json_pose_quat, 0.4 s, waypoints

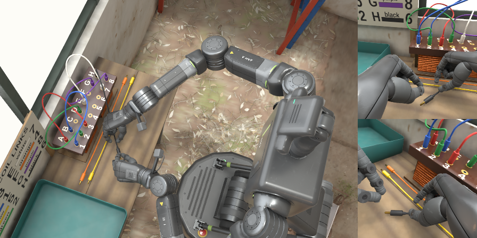R 562 50 54, -9 37 -92, 92 39 6, 5, tips 16 33 125, 16 61 126, 6 43 74, -10 40 66, -21 39 59. L 510 108 95, 41 -53 -74, -88 -43 -19, 0, tips 15 -41 124, 17 -52 126, 7 -44 68, -10 -41 60, -21 -41 54. Base. Camera 341 439 1509, 1 -35 -94, -94 -32 10
{"right": {"position": [0.562, 0.050, 0.054], "rotation": [0.144, -0.537, -0.821, -0.133], "gripper": 0.005, "thumb": [0.016, 0.033, 0.125], "index": [0.016, 0.061, 0.126], "middle": [0.006, 0.043, 0.074], "ring": [-0.010, 0.040, 0.066], "little": [-0.021, 0.039, 0.059]}, "left": {"position": [0.510, 0.108, 0.095], "rotation": [0.111, 0.771, -0.524, 0.344], "gripper": 0.000, "thumb": [0.015, -0.041, 0.124], "index": [0.017, -0.052, 0.126], "middle": [0.007, -0.044, 0.068], "ring": [-0.010, -0.041, 0.060], "little": [-0.021, -0.041, 0.054]}, "base": [0.000, 0.000, 0.000]}

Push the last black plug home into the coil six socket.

{"right": {"position": [0.563, 0.050, 0.050], "rotation": [0.143, -0.537, -0.820, -0.133], "ring": [-0.010, 0.040, 0.065]}, "left": {"position": [0.504, 0.129, 0.052], "rotation": [0.181, 0.814, -0.418, 0.361], "thumb": [0.015, -0.045, 0.123], "index": [0.018, -0.049, 0.124], "ring": [-0.010, -0.041, 0.061]}}
